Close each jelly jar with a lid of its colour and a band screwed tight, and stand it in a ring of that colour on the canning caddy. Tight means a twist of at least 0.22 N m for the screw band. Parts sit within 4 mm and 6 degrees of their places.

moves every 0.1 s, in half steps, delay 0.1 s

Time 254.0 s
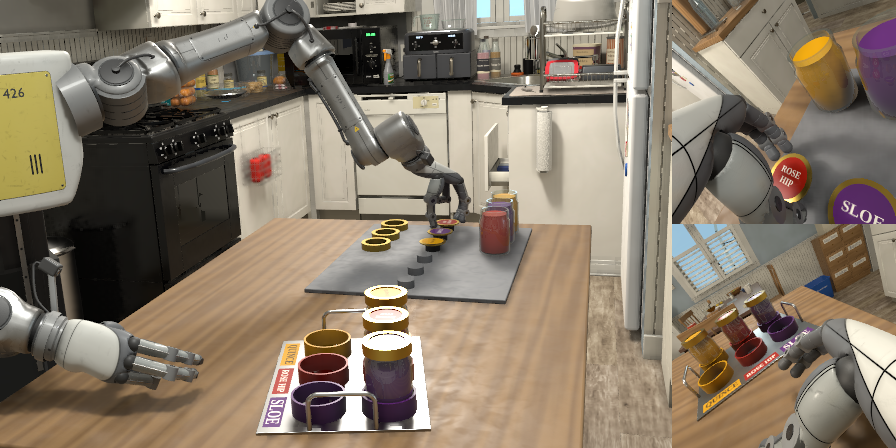C515 R436610503567547558566500425076t511505634i526597635m507597635r489544571e297587493 L552613678502600501417503445053t513484634i525415636m507414635r489457572e467502687

hold
Lt500499500i500501500m500501500r500500499
L496486500t500497500r500500497
L496460500t500496500i500501500m500502500
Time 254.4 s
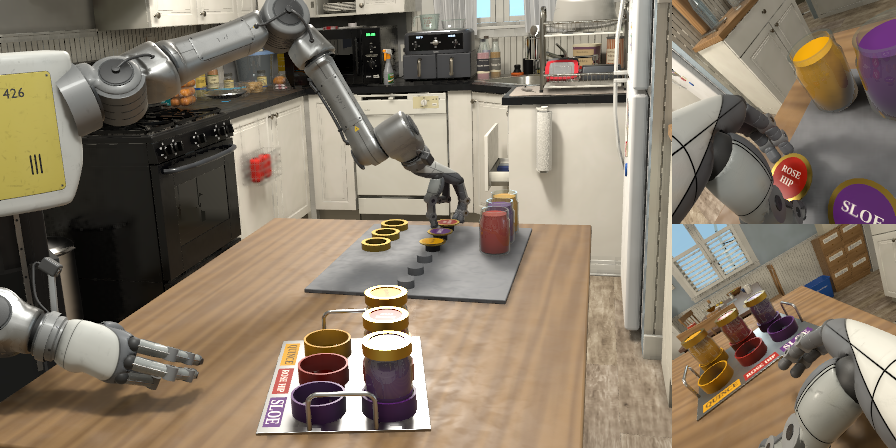C515 R436610503567547558566500425076t511505634i526597635m507597635r489544571e297587493 L552612678502600501417503445050t513483634i526417636m507417636r489457571e467502687

L500430494500502500500i500502500r500500497
L507402478500508500500m500503499r500499498
L514398453500510500500t500496499i500503499m500503499r500499498
L525414423500510500500
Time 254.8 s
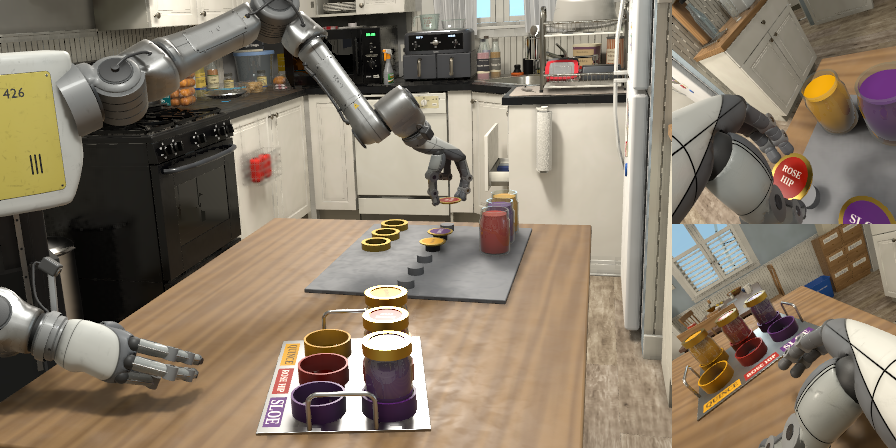C515 R436610503567547558566500425076t511505634i526597635m507597635r489544571e297587493 L554594673503600501414503448049t513482634i526418636m507417635r489456568e462496691

L534440399500512500500r500500499
L541460386500512500500
L543472382500510500500
L541480382500510500500
